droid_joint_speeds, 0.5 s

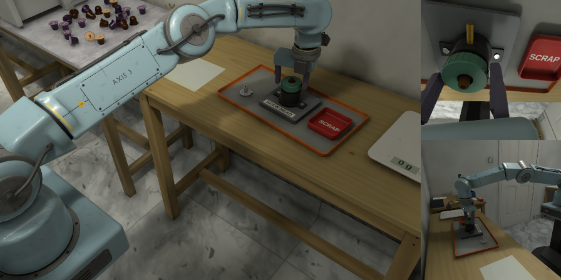R joints 2 76 -35 36 11 87 119, 770 -139 84, 3 0 -100, 23 -97 1, 63. Torso joints 480. Base. Camera -9 -534 698, 53 50 -68, 65 -76 -6

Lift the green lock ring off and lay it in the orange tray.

[-0.22, -0.09, -0.33, 0.47, 0.38, -0.10, 1.59, 0.17, 0.000, 0.000, 0.000, 0.000]
